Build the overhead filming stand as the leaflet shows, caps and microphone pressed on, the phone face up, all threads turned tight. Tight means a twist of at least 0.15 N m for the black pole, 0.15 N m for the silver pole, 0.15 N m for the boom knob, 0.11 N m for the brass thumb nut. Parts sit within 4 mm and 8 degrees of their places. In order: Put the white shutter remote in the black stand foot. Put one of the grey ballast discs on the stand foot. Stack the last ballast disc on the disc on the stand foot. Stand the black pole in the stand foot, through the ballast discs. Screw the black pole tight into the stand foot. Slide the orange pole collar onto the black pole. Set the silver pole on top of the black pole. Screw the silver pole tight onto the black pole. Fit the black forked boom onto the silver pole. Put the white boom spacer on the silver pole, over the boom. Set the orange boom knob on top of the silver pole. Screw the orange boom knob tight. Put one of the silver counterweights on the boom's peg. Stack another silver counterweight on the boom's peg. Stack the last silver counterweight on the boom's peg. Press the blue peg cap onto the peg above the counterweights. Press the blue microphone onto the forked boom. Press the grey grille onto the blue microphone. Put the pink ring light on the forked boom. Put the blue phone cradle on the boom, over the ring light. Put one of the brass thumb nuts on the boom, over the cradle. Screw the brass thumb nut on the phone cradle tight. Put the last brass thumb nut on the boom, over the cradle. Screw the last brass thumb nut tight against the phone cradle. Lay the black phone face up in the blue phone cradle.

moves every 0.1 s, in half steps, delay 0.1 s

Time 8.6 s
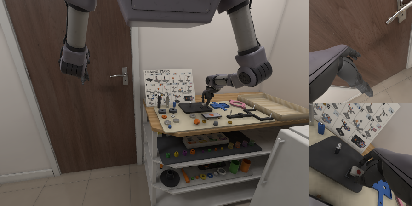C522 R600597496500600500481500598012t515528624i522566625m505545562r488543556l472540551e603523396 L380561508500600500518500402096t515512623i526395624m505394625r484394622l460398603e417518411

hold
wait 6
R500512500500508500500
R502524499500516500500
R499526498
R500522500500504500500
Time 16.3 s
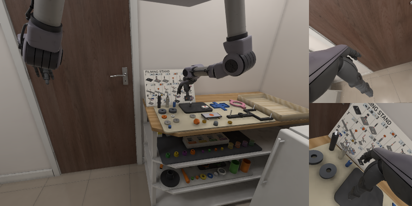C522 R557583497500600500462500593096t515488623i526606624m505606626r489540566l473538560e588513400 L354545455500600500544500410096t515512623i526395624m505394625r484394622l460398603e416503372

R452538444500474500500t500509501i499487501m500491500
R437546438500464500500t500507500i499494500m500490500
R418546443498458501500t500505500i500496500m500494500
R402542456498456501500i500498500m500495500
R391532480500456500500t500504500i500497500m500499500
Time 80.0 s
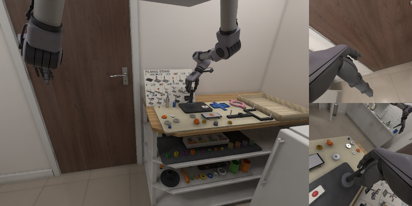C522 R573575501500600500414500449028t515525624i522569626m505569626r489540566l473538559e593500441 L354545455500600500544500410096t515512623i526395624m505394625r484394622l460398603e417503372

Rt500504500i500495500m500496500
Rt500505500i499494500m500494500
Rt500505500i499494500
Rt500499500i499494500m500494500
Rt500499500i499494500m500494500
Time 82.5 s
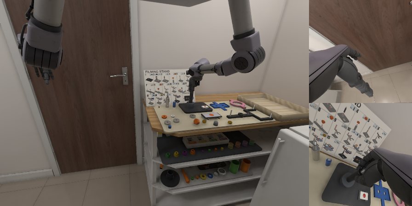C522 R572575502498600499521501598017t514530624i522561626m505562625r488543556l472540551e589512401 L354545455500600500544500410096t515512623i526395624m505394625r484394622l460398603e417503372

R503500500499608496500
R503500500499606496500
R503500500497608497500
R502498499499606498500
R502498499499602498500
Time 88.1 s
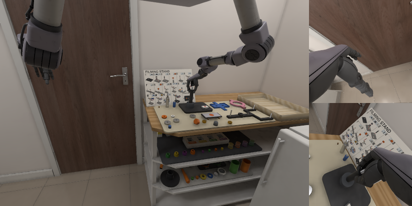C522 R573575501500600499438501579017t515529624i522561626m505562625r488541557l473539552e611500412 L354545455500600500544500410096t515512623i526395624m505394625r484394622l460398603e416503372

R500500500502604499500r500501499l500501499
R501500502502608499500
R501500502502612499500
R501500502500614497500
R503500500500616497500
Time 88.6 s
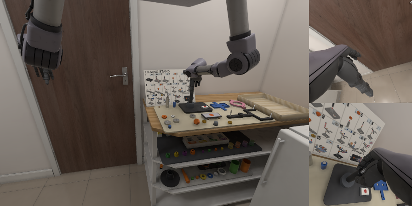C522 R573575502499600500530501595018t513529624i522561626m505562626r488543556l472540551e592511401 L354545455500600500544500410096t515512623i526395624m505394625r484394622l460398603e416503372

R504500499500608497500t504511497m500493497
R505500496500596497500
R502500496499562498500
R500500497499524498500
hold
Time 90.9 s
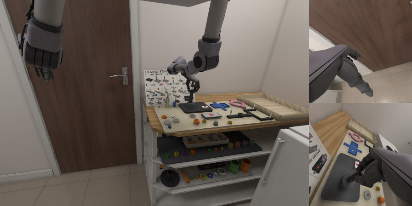C522 R573575503500600500600500491017t514529624i521558626m505563626r488543556l472540551e563514425 L354545455500600500544500410096t515512623i526395624m505394625r484394622l460398603e416503372

Ri500501500
Rt500500499m500501499
Ri500500499m500502500
Rt499496499i500503499m500505500
R499496498t500493500i501511499m500508500r500498505l500499504
R499476498t501489501i502516499m500510500r500499505l501497505
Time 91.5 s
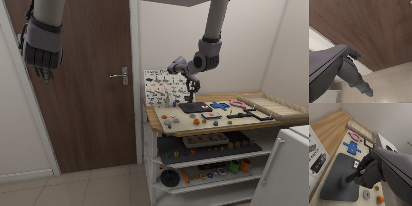C522 R573575502500600500600500491024t514525623i522563625m505567626r488543556l472540551e563514424 L354545455500600500544500410096t515512623i526395624m505394625r484394622l460398603e416503372

R498454494t501490501i501515500m500510500r500499505l501498506
R494446477500490500500t501491500i501510500m500509500r500499506l500499505
R487452456500476500500t500496500
R485478450500458500500r500499504l500500502
R485502453500442500500l500500501
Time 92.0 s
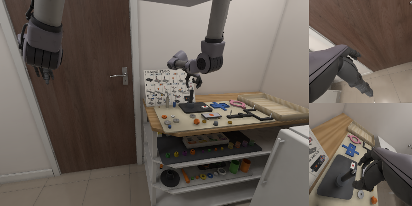C522 R571564495500600500600500502052t515513624i524580625m505580625r489540565l473538559e566516413 L354545455500600500544500410096t515512623i526395624m505394625r484394622l460398603e416503372

R483522447500434500500
R480534437500432500500
R477538431500434500500
R477538431500434500500
R477538434501432502500
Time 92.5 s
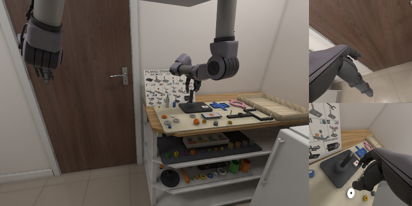C522 R566571480501600500582500557052t515513624i524580625m505580625r489540566l473538559e570515385 L354545455500600500544500410096t515512623i526395624m505394625r484394622l460398603e416503372

R475538438501432502500
R473536445501434502500
R469534453501436502500
R466532461500434503500
R464532468498434501500
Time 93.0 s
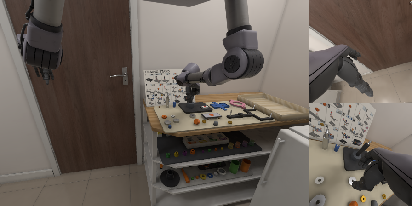C522 R560579467501600500540499592052t515513624i524580625m505580625r489540566l473538559e573510368 L354545455500600500544500410096t515512623i526395624m505394625r484394622l460398603e416503372

R454534473501434502500
R444538476501432502500
R435538483498434501500
R428536494498432501500
R423536506500432503500
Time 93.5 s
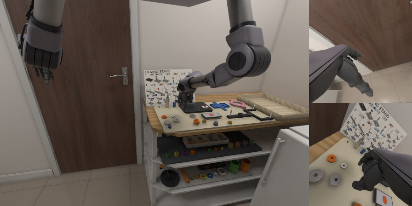C522 R547588460501600500481500598052t515513624i524580625m505580625r489540566l473538559e572508364 L354545455500600500544500410096t515512623i526395624m505394625r484394622l460398603e417503372

R420534513500432503500
R417530521498434501500
R421526523498438501500
R437520520498450501500
R453516515500462503500
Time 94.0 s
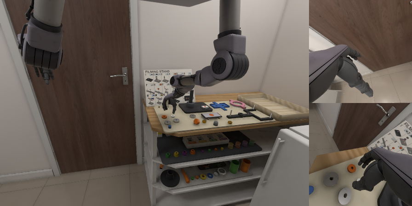C522 R525597464501600501426500567052t515513624i524580625m505580625r489540566l473538559e564515380 L354545455500600500544500410096t515512623i526395624m505394625r484394622l460398603e417503372

R475508507498480501500
hold
R498500501
hold
hold
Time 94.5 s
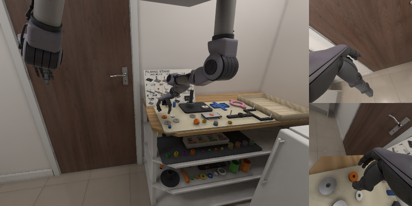C522 R521598465500600500418500557052t515513624i524580625m505580625r489540566l473538559e562515383 L354545455500600500544500410096t515512623i526395624m505394625r484394622l460398603e417503372

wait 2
R500516500
R500530500
R500536500
R500534500
R501526502
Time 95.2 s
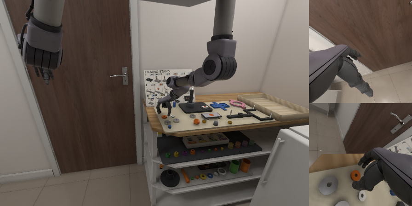C522 R521603465500600500418500557052t515513624i524580625m505580625r489540566l473538559e562516386 L354545455500600500544500410096t515512623i526395624m505394625r484394622l460398603e416503372

R500518500
R500510500
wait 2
Rt500502500i500498500m500499500
Rt500505500i500495500m500495500
hold
Ri500495500
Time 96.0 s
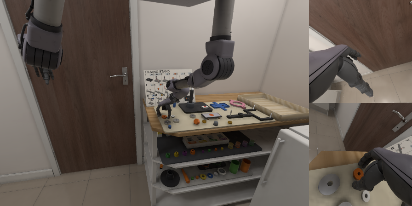C522 R521607465500600500418500557050t515513624i523578625m505578625r489540566l473538559e561516388 L354545455500600500544500410096t515512623i526395624m505394625r484394622l460398603e416503372

Rt500505500i500496500m500495500
Ri500496500m500496500
Rt500505500i500495500m500496500
Rm500496500
Rt501506500i500495500m500496500
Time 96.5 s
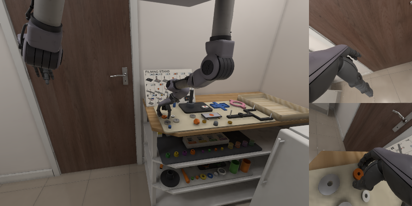C522 R520607465500600500418500557043t514515625i523576625m505571625r489540566l473538559e561516388 L354545455500600500544500410096t515512623i526395624m505394625r484394622l460398603e416503372

Ri500495500m500496500
Rt501506500i500495500m500496500
Rt500507500i499494500m500496501
Rm500496500
Rt500507499i499493499m500495500
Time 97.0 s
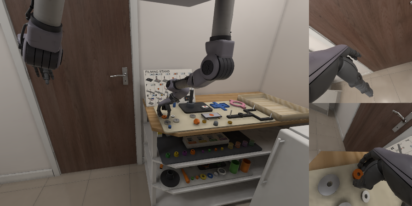C522 R520607465500600500418500557036t515518625i523573626m505566626r489540566l473538559e561516388 L354545455500600500544500410096t515512623i526395624m505394625r484394622l460398603e416503372

Rt500502499i499493499m500500499
Ri499493499
hold
Rt500502500i500501500
Rt501508499i500499500m500497499r500500499
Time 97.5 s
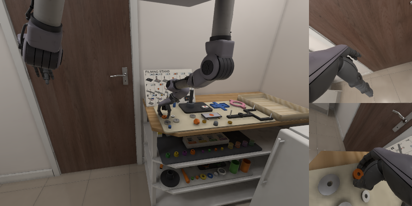C522 R520607465500600500418500557032t515519624i522566625m505566625r489540566l473538559e561516388 L354545455500600500544500410096t515512623i526395624m505394625r484394622l460398603e416503372

Rt501514498i500496499m500494498r500500497l500500497
Rt501517497i500494499m500493498
Rt501515497i499493498r500500497
R502498499t501515497m500492498r500500497l500500498
R507476502i499492498l500500498
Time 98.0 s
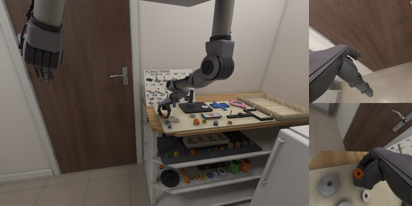C522 R521607465500600500418500557030t515521624i522566625m505566625r489540562l473538556e561516388 L354545455500600500544500410096t515512623i526395624m505394625r484394622l460398603e416503372

R516450510r500500497l500500498
R542432530
R570426548t501515497m500492497r500501497l500501498
R585422560
R589422562
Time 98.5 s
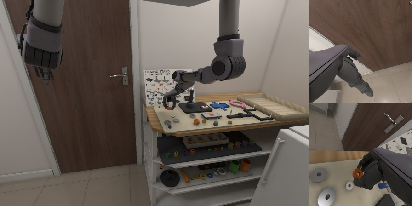C522 R534590474501600500418500557029t515521624i522566625m505565626r488541558l473539553e577515389 L354545455500600500544500410096t515512623i526395624m505394625r484394622l460398603e416503372

R586424561r500501498l500501498
R589424562
R589422562
R588424560r500502499l500501499
R586424561
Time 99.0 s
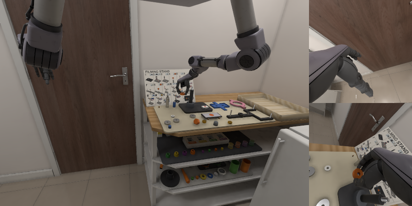C522 R555572488500600500418500557029t515521624i522566625m505565626r488542556l472539551e601507401 L354545455500600500544500410096t515512623i526395624m505394625r484394622l460398603e416503372

R584428558
R568442548
R548458533
R527478517
R509494505
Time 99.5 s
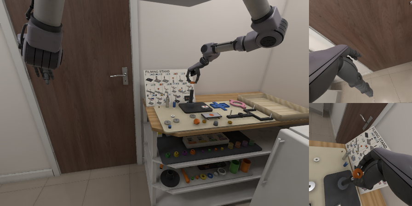C522 R573556501500600500418500557029t515521624i522566625m505565626r488543555l472540551e626484418 L354545455500600500544500410096t515512623i526395624m505394625r484394622l460398603e416503372

hold
hold
hold
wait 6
R500518503
R498538504
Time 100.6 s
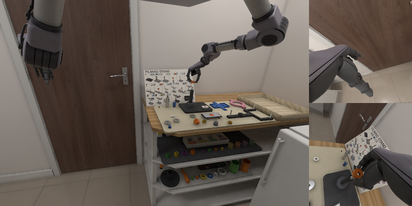C522 R573556501500600500418500557029t515521624i522566625m505565626r488543555l472540551e625485418 L354545455500600500544500410096t515512623i526395624m505394625r484394622l460398603e417503372

R497542503
R498534501
R501528502
R500526500
R502526499
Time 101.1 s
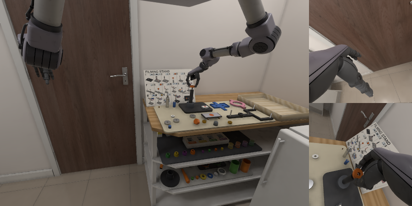C522 R572566502500600500418500557029t515521624i522566625m505565626r488543555l472540551e618493417 L354545455500600500544500410096t515512623i526395624m505394625r484394622l460398603e417503372

R500524500
R500516500
hold
hold
hold
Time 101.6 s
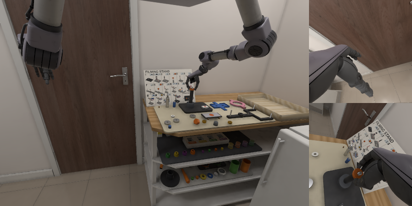C522 R572570502500600500418500557029t515521624i522566625m505565625r488543555l472540551e616495416 L354545455500600500544500410096t515512623i526395624m505394625r484394622l460398603e417503372

Rt500511498i500495499m500494498
Rt500504499i500498499m500498499
Rt500499500i500501500m500501500
hold
R500500500i500501500m500501500
R499496498t500499500i500501500m500501500
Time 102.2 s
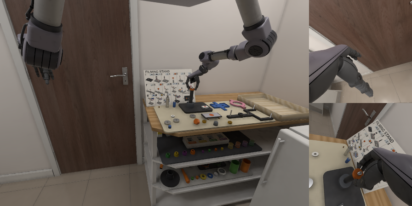C522 R572570502500600500418500557033t515519624i522567625m505567626r488543555l472540551e616495416 L354545455500600500544500410096t515512623i526395624m505394625r484394622l460398603e416503372

R493474498t500497500i500503500m500503500
R481454495t500493500i501508500m500509500r500499503l500499502
R444454489i501510500m500511500r500499505l500499504
R406472483t500497500r500499505l500499504
R388508498t500501500r500499505l500499505
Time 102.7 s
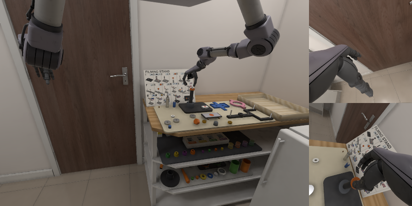C522 R562562499501600500418500557049t515513624i523577625m505577626r488542560l473539554e613498414 L354545455500600500544500410096t515512623i526395624m505394625r484394622l460398603e417503372

R384536522r500499505l500499504
R386552534r500499504l500499504
R393552533r500498503
R412544525t500501500r500499502
R439530516
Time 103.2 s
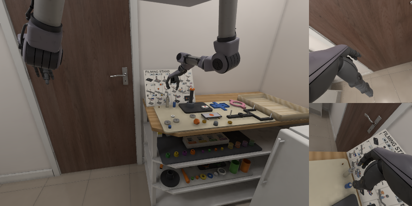C522 R535572506500600500418500557049t515515624i523578625m505579626r489540565l473538559e582513416 L354545455500600500544500410096t515512623i526395624m505394625r484394622l460398603e417503372

R469516510
hold
hold
hold
hold
hold
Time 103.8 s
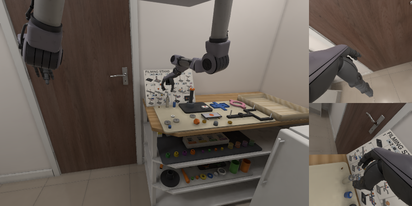C522 R529575507500600500418500557048t515515624i523578625m505579626r489540566l473538559e572515419 L354545455500600500544500410096t515512623i526395624m505394625r484394622l460398603e416503372

hold
R500518500t500501500m500499500
R500536500t501506499i500497500m500497499r500500499
R500548500t500501500i500499500m500498500r500499500
R500550500t500503500i500498500m500498500r500499500
R500548500t500499500r500500501
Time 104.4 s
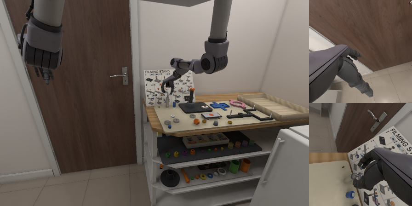C522 R530581507500600500418500557043t515519624i523577625m505577625r489540565l473538559e570515419 L354545455500600500544500410096t515512623i526395624m505394625r484394622l460398603e416503372

R500546500
R500536500t500499500
R500524500
R500514500m500501500
hold
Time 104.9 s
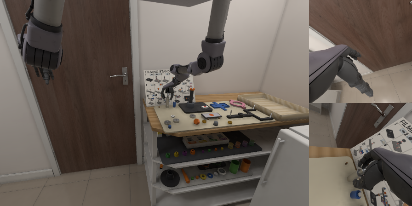C522 R530592507500600500418500557043t515517624i523576625m505576625r489540566l473538559e567514422 L354545455500600500544500410096t515512623i526395624m505394625r484394622l460398603e417503372

R500500500
hold
Rt500502500i500499500m500498500
Rt500505500i500496500m500495500
Ri500496500m500495500
Rt500504500i500496500m500495500
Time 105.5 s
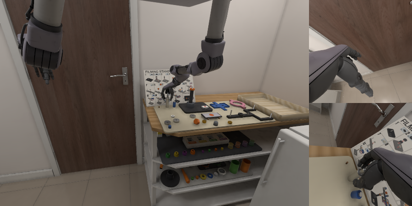C522 R530593507500600500418500557039t515520624i523574625m505574625r489540566l473538559e567514422 L354545455500600500544500410096t515512623i526395624m505394625r484394622l460398603e416503372

Rt500504500i500496500m500495500
Ri500496500m500495500
Rt500504500i500496500m500495500
Rt500504500i500496500m500495500
Rt500504500i500496500m500495500
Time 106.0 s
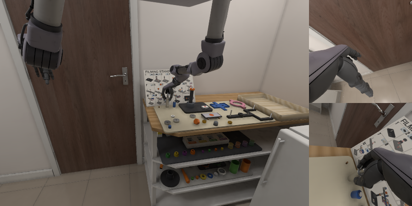C522 R530593507500600500418500557025t515526624i522567625m505565625r489540566l473538559e567514422 L354545455500600500544500410096t515512623i526395624m505394625r484394622l460398603e416503372

Rt500504500i500496500m500495500
Rt500504500i500496500m500495500
Rt500499500i500496500m500499500
Ri500496500m500500499
Ri500498500
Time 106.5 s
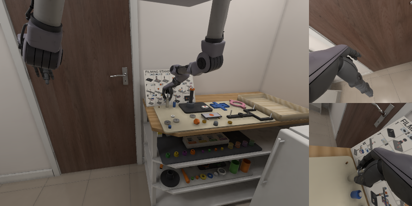C522 R530592507500600500418500557021t515527625i522562625m505562626r489540566l473538559e567514422 L354545455500600500544500410096t515512623i526395624m505394625r484394622l460398603e416503372

Rt501511498i500498499m500494498r500500499
Rt501518495i500496498m500491497r500500497l500500497
Rt501513497i500497499m500494498
Rt501513497i500495499m500493498r500500497
R500496500t501514496i500494498m500491497r500500497l500500498
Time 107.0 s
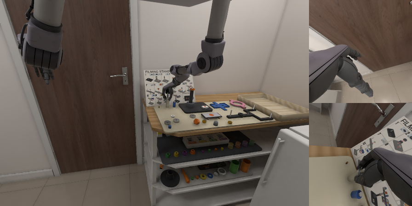C522 R530592507500600500418500557018t515529624i522562625m505562625r489540563l473538556e567514422 L354545455500600500544500410096t515512623i526395624m505394625r484394622l460398603e416503372

R500476500t501516496i499493498r500500497l500500498
R503454500r500500497l500500498
R514430499500496500500m500491496r500500497l500501498
R529412497498488501500t501517495m500490496l500501498
R553414493498474501500t501519494i499492497m500489495r500501497l500501498
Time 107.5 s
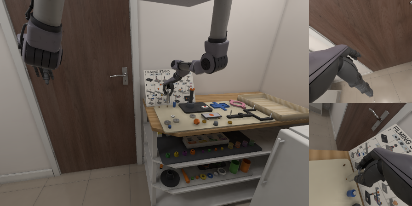C522 R531581507500600500417500555017t515529624i522562625m505562626r489540559l473539554e571515420 L354545455500600500544500410096t515512623i526395624m505394625r484394622l460398603e416503372

R572420490500460500500t501521493i499491497m500488494l500501498
R582426487500454500500t502521493
R588424488498452501500r500501499l500501499
R591424488498452501500
R589424489498452501500
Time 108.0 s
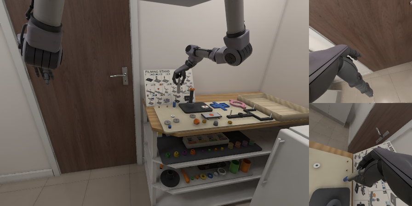C522 R551560504500600501402500522017t515529624i522561625m505561625r488542557l472540551e598505424 L354545455500600500544500410096t515512623i526395624m505394625r484394622l460398603e416503372

R586428489497456500500
R579430490497458500500
R565444491498466501500
R547460495498476501500
R526478497498488501500
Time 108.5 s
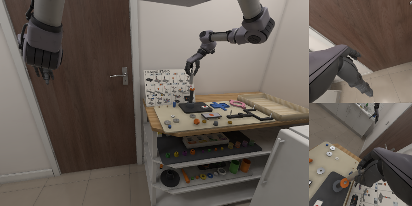C522 R572542501500600501401500484017t515529624i522561625m505561625r488542556l472540551e624479434 L354545455500600500544500410096t515512623i526395624m505394625r484394622l460398603e416503372

hold
R500500500
hold
hold
hold
hold
